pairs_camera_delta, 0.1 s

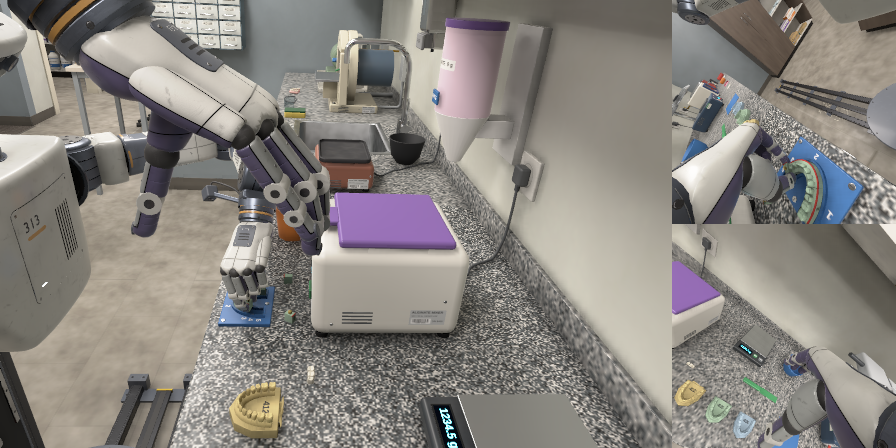R -78 -1 329, -5 89 46, 100 1 7, 96, tips 15 -12 123, 21 106 124, 4 106 125, -13 107 122, -28 104 102. L -155 134 801, 12 91 41, 29 -42 86, 5, tips 15 -33 124, 16 -59 125, 6 -45 63, -10 -43 56, -22 -42 51. Camera 529, 5 -89 -46

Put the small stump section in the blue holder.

R: position x=+0 y=+0 z=+0 | L: position x=-1 y=+1 z=+2 rotation rx=+0.0 ry=+0.1 rz=+0.0 grip=-5 thumb thumb_x=+2 thumb_y=-12 thumb_z=-4 index index_x=+2 index_y=+11 index_z=-4 middle middle_x=+0 middle_y=+0 middle_z=+0 ring ring_x=+0 ring_y=+0 ring_z=+0 little little_x=+0 little_y=+1 little_z=+0
